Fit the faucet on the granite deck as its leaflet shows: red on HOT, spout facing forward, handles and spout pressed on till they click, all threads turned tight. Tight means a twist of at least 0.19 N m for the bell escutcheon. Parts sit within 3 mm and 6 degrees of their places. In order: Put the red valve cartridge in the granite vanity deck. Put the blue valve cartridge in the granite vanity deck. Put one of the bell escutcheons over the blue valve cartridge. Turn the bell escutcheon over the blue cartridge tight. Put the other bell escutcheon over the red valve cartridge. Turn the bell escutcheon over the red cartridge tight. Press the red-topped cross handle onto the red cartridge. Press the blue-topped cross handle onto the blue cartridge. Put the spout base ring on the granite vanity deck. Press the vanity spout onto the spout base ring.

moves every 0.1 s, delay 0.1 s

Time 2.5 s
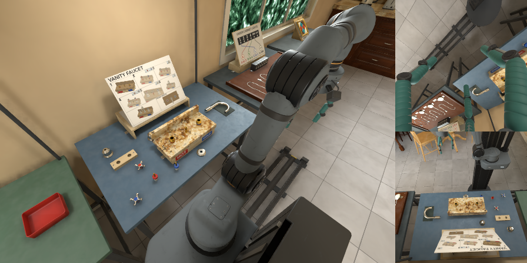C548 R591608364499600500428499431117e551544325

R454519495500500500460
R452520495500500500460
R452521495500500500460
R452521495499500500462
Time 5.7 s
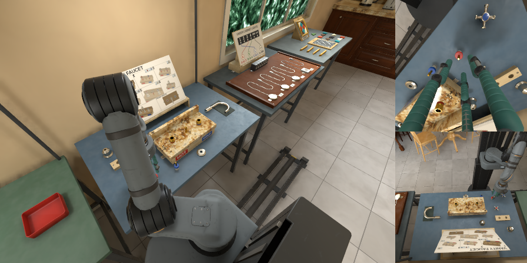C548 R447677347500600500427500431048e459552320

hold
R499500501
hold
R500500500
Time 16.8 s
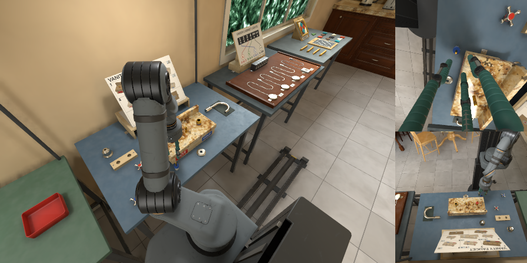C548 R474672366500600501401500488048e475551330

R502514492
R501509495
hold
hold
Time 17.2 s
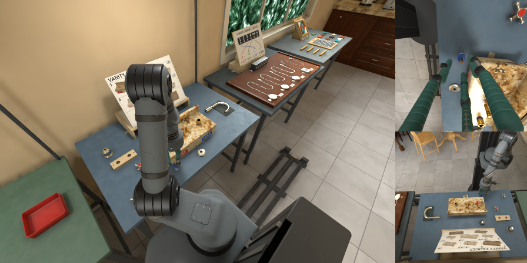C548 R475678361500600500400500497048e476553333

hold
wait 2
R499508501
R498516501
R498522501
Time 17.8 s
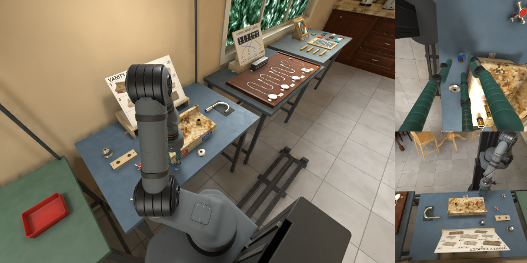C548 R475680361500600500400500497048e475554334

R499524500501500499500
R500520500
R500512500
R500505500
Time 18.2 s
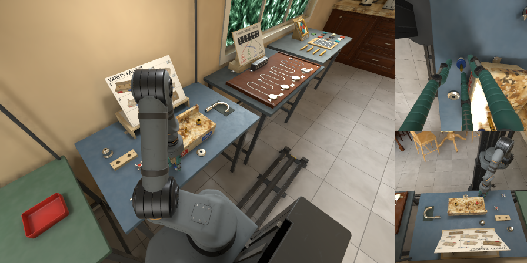C548 R474690361501600500400501497048e474561341

hold
hold
R500500500
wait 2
R500500500500500500469
hold
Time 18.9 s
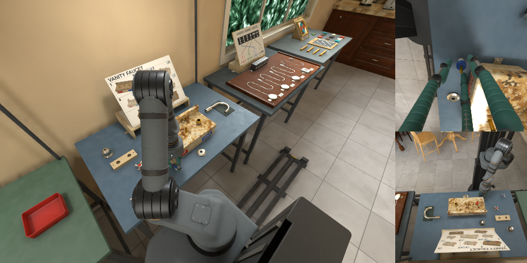C548 R474691361501600500400501497048e474561342

hold
hold
hold
hold
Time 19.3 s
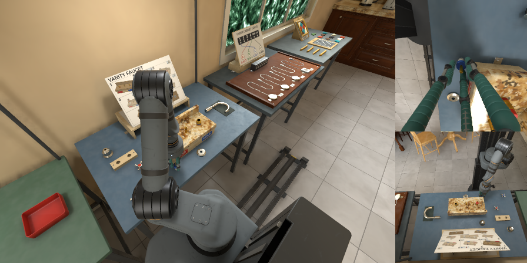C548 R474691361501600500400501497026e474561342

hold
hold
hold
hold
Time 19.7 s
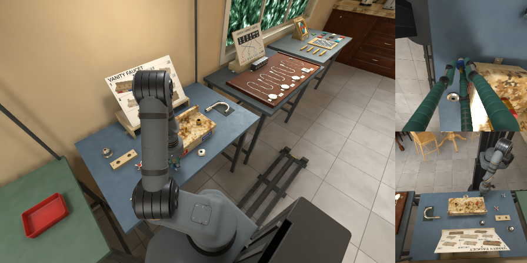C548 R474691361501600500400501497025e474562342

R500495500500500500490
R500488501
R501476502
R503464506
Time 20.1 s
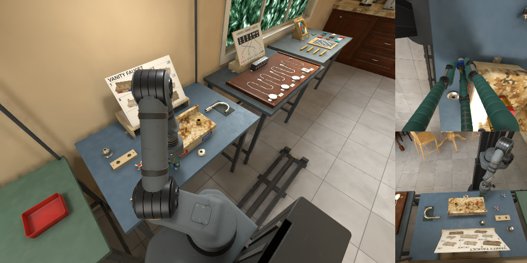C548 R474688361501600501400501497025e474560340

R506457512
R509456519
R513461527
R517468536
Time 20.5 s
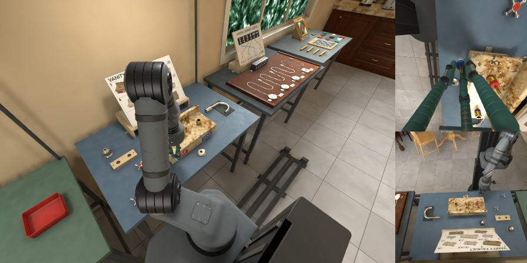C548 R477671366501600501400501497025e477550330

R519476542
R520483545
R521489547
R522495548
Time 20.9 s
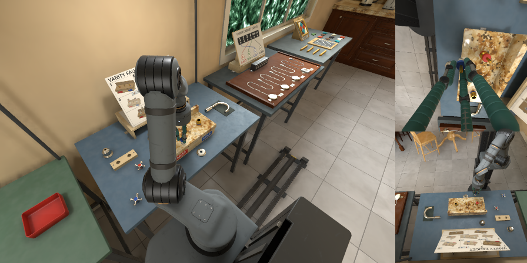C548 R484659383500600500400500497025e482550337

R522499548
R522500547
R522501547
R521502546501501500500
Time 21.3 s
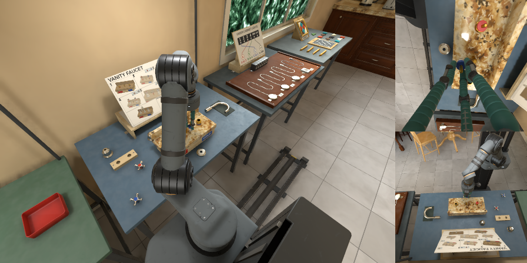C548 R494658405500600499400500496025e489557353

R519503542
R516505536
R512506526
R507506516
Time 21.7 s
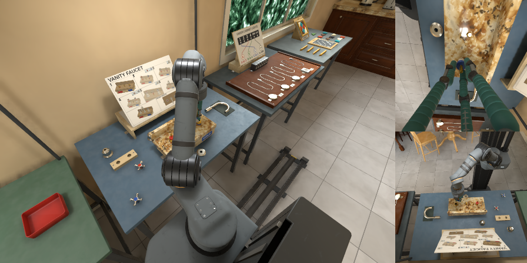C548 R502659423501600499400501497025e497567368

R503505509
hold
hold
hold
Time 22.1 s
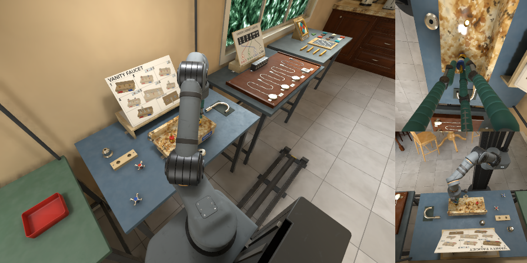C548 R504661428500600500400500497025e499570372

hold
hold
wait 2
R500501501
R500501503
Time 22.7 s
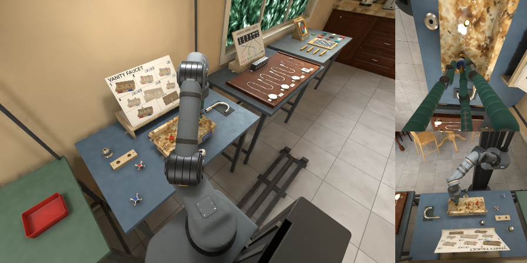C548 R504661428500600500400500497025e498570372

R499502504
R500504503
R500505501
R500505500
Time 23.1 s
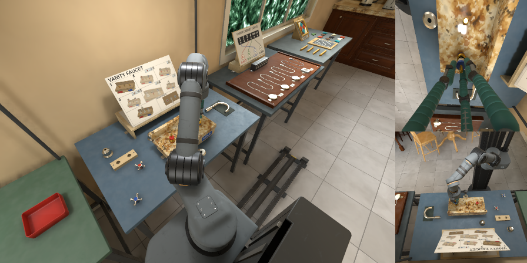C548 R504663429500600500400500497025e499571373

R499505500
R500506500
R500506500
R500505500
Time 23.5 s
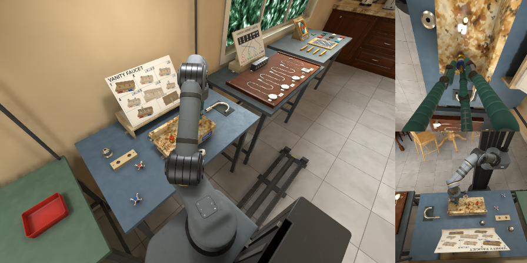C548 R503665429500600500400500497025e498572374

R500505500
R501505500
R500505500
R500505500
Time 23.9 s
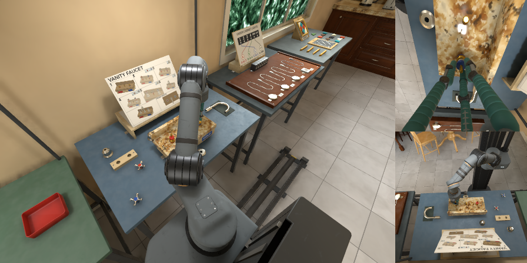C548 R503667429500600500400500497025e499573374

R500505500
R500505500
R500506500e498505500
R500506500e498505500
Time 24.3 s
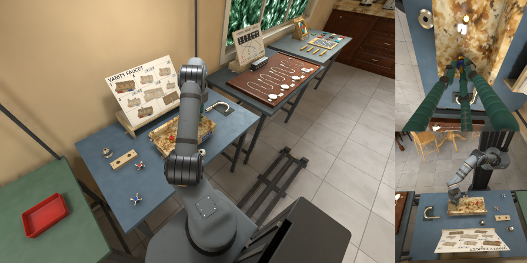C548 R503670429500600500400500497025e498574375

R500504500e499502500
Re499501500
hold
hold
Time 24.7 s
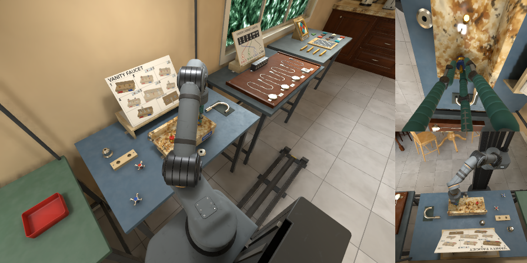C548 R503671429500600500400500497025e498576375

R500501500500500500540
R500501500500500500540
R500500500500500500540
R500500500
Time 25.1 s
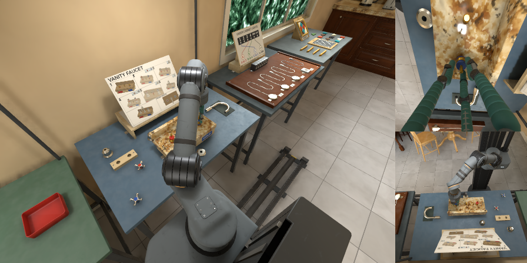C548 R503671429500600500400500497036e498576375

hold
hold
hold
hold
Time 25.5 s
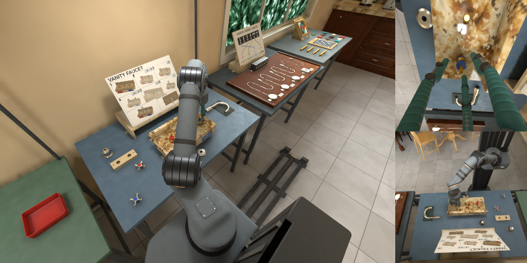C548 R503671429500600500400500497066e498576375

R499496500500499500500
R498488500500497500500
R492480498500491500500
R479474496500478500500
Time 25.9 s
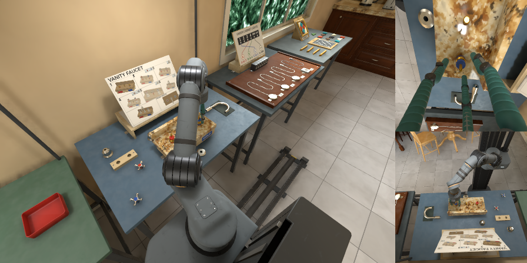C548 R503668429500600500400500493066e498574374

R464474494500467500500
R454484492499463500500
R448493491499462499500
R446498491499462499500
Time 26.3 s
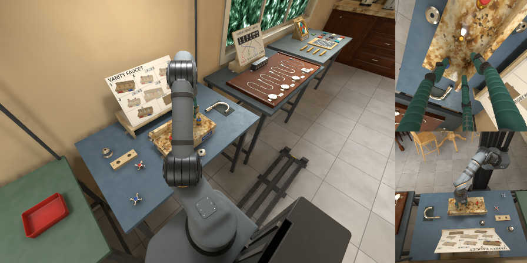C548 R486659426500600500416500446066e490568370

R445500491499461500500
R446500491500461500500
R446500491500462500500
R446500490500462501500
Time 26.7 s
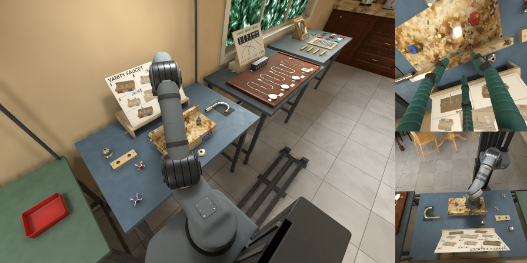C548 R462659421501600500461501408066e478568367

R447503491500462501500
R449509492500462500500
R453519492500461500500
R464533494500462500500
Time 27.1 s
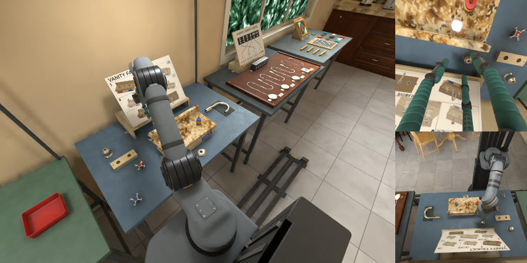C548 R439661417501600500520500402066e465572366

R477541497500465500500
R490541499500469501500
R497534501500477501500
R501523501500488501500
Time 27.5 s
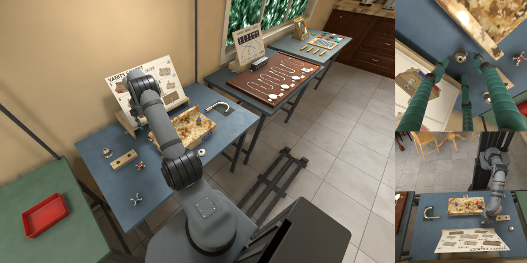C548 R430678415501600500565499424066e458581369

R500514500501496501500
R501506500
hold
hold
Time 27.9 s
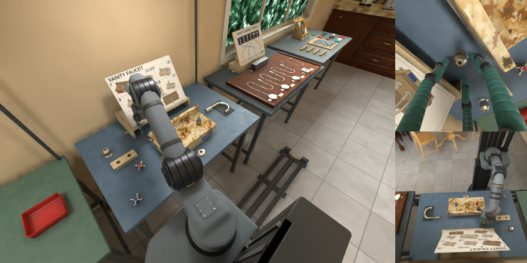C548 R430684416500600501571500429066e457584370

hold
hold
R499507501499500500492
R499515502
R499521502
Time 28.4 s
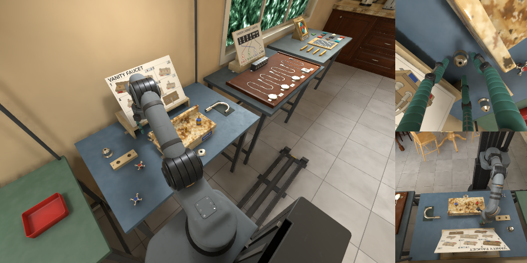C548 R430684416500600500570500429066e457585371

R499522502
R500517501
R500511500
hold
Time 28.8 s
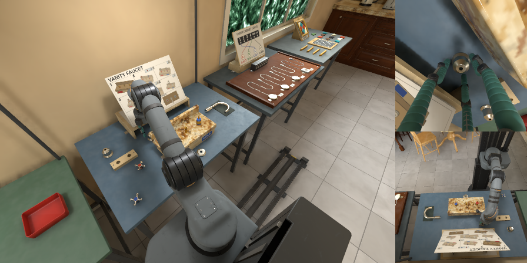C548 R430693416500600499570499429058e456591373

R500501500
hold
hold
R500500500500500500472
hold
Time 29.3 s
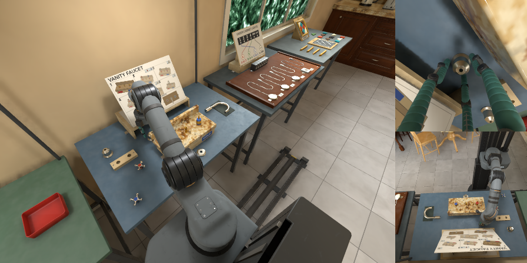C548 R430694416500600500570500429058e456592373

hold
hold
hold
hold
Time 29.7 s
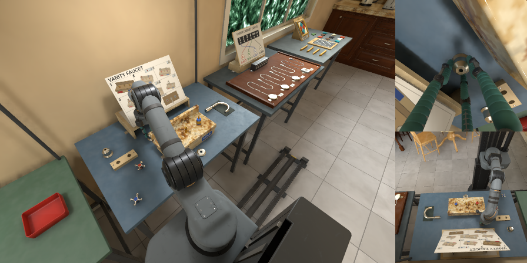C548 R430694416500600500570500429041e456592373

hold
hold
hold
hold
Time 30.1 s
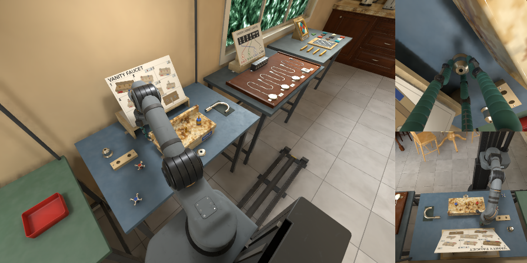C548 R430694416500600500570500429040e456592373

R500496500
R500487500500499500500
R502474501500498500500
R505460501500497500500
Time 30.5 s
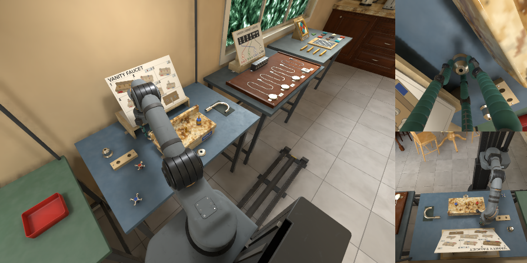C548 R430691416500600500571500430040e456590372

R509453501500495500500
R514451502499494500500
R523453503499494499500
R531458505499495499500
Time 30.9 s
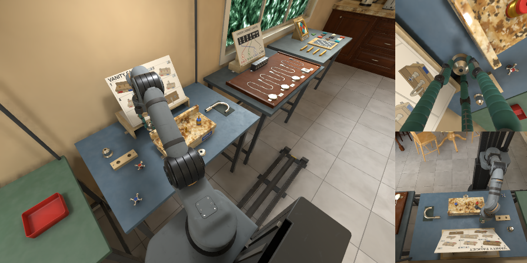C548 R435670418500600500576500435040e462579369

R539465506499495500500
R545472508499495500500
R550481509500494499500
R552489508500494499500
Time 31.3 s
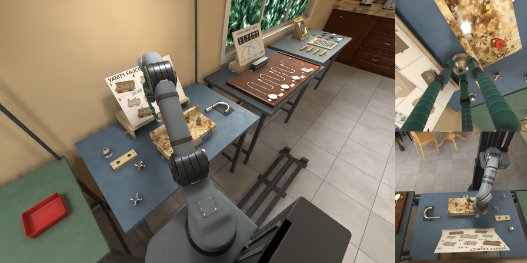C548 R453656421500600500581500442040e473569368

R553494508499495500500
R554497509499495500500e528496504
R554499509500495499500e527497504
R552500508500494499500
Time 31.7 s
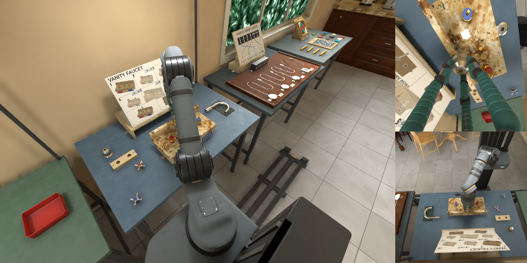C548 R476654425499600500586501449040e487565369

R550501508500494499500
R548503508500496500500
R540506507500497500500e529502507
R527515505e522504508
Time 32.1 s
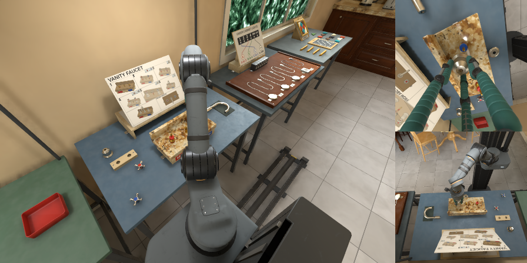C548 R498655428500600499590500456040e500565372

R515522503500499499500
R505521501
R500514500501500500500
R500506499
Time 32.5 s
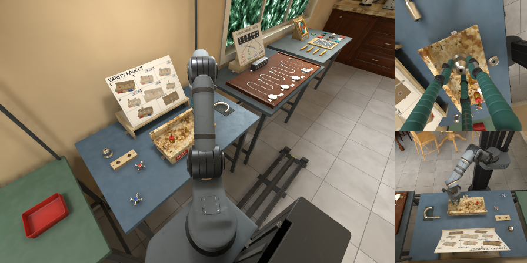C548 R503663429500600499590499457040e506568375

hold
R500499500
hold
hold
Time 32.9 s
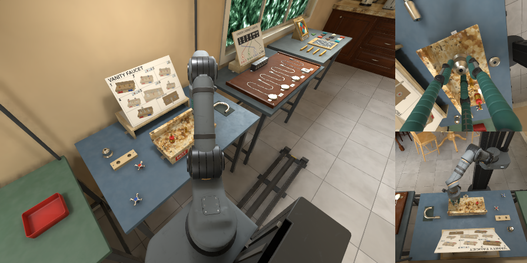C548 R503664429500600500590500457040e506568376

hold
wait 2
R499501499
R499502498
R499503498
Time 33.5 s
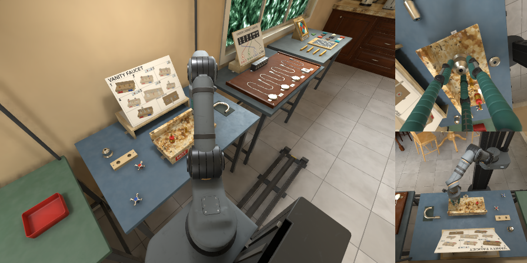C548 R503665429500600500590500457040e506568376

R500504499
R500505500
R500506500
R500505500
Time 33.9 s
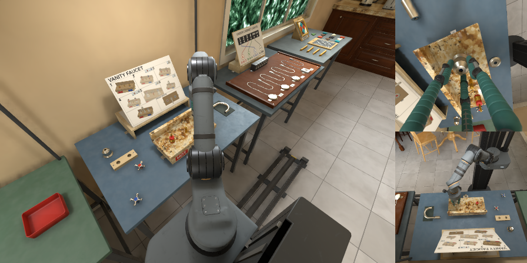C548 R503667429500600500590500457040e506568376

R500505500
R500505500
R500505500
R500505500
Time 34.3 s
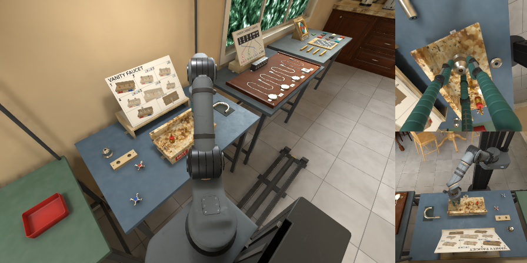C548 R503669429500600500590500457040e506569377

R500505500
R500505500
R500505500
R500505500
